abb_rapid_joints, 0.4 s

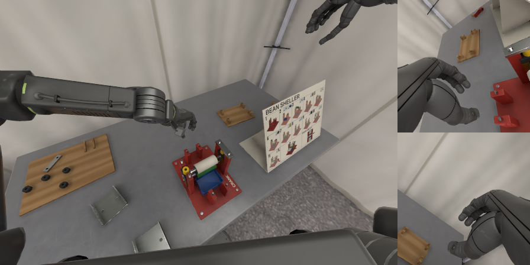R joints 110 71 -70 92 95 -75 4, 531 -361 1226, 28 10 -96, 90 33 29, 35, tips 12 15 104, 18 63 105, 3 63 105, -11 64 102, -23 65 92. L joints 110 34 -110 123 66 -50 61, 450 3 962, 1 -2 -100, -76 65 -2, 33, tips 12 -16 105, 20 -62 106, 5 -62 105, -8 -34 56, -18 -32 50. Torso joints 670. Base. Camera 130 -9 1336, 64 -6 -77, -9 -100 0
T_ROB_R: MoveAbsJ [110.4,71.5,-70.0,92.4,95.3,-74.7,4.3], vmax, fine, tool0;
T_ROB_R: g_MoveTo 35.0;
T_ROB_R: Set_thumb [12.4,15.3,104.3];
T_ROB_R: Set_index [17.6,63.0,105.3];
T_ROB_R: Set_middle [3.4,62.8,105.1];
T_ROB_R: Set_ring [-10.6,63.6,102.5];
T_ROB_R: Set_little [-23.2,65.2,91.9];
T_ROB_L: MoveAbsJ [109.7,34.0,-109.7,123.0,65.6,-49.9,61.1], vmax, fine, tool0;
T_ROB_L: g_MoveTo 32.7;
T_ROB_L: Set_thumb [12.2,-16.5,104.9];
T_ROB_L: Set_index [19.7,-61.9,105.9];
T_ROB_L: Set_middle [5.4,-61.7,105.3];
T_ROB_L: Set_ring [-7.9,-33.6,55.6];
T_ROB_L: Set_little [-17.9,-32.4,49.7];
Set_torso [669.8];
Set_base [0.0,0.0,0.0];

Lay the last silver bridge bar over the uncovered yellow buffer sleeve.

T_ROB_R: MoveAbsJ [110.4,71.4,-70.0,92.3,95.3,-74.8,4.3], vmax, fine, tool0;
T_ROB_R: g_MoveTo 35.2;
T_ROB_R: Set_thumb [12.0,15.4,104.5];
T_ROB_R: Set_index [17.7,62.5,105.3];
T_ROB_R: Set_middle [3.3,62.9,105.1];
T_ROB_R: Set_ring [-10.5,64.3,102.5];
T_ROB_R: Set_little [-23.1,65.4,91.9];
T_ROB_L: MoveAbsJ [112.3,49.0,-114.3,123.1,63.4,-55.5,65.5], vmax, fine, tool0;
T_ROB_L: g_MoveTo 36.9;
T_ROB_L: Set_thumb [12.2,-14.5,104.9];
T_ROB_L: Set_index [19.7,-64.0,105.9];
T_ROB_L: Set_middle [5.4,-63.7,105.3];
T_ROB_L: Set_ring [-8.0,-33.6,55.7];
T_ROB_L: Set_little [-17.7,-32.5,49.7];
Set_base [0.0,0.1,0.0];
